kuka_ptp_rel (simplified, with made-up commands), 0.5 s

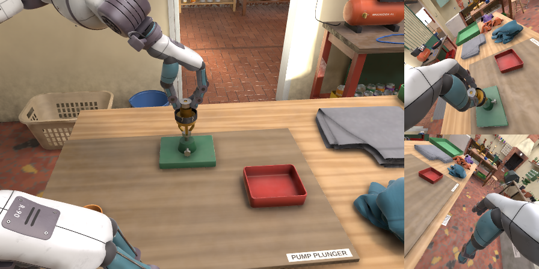R joints 114 55 -55 125 -116 98 -120, 684 -201 216, 0 0 -100, 100 0 0, 119, tips 21 -14 152, 30 130 154, 6 130 155. L joints 151 57 -108 109 69 -76 72, 793 297 185, 0 -1 -100, -95 -31 0, 22, tips 22 -36 153, 34 -77 154, 9 -78 155. Torso joints 285. Camera 812 -401 581, 3 81 -58, 100 -3 0

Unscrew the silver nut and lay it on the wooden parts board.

R: PTP_REL {A1 0.06, A2 -0.12, A3 -0.04, A4 0.01, A5 -0.04, A6 0.12, A7 0.07}
L: PTP_REL {A1 -1.36, A2 -13.51, A3 -1.48, A4 -11.80, A5 10.26, A6 -29.58, A7 49.93}
L: GRIP(6.2)
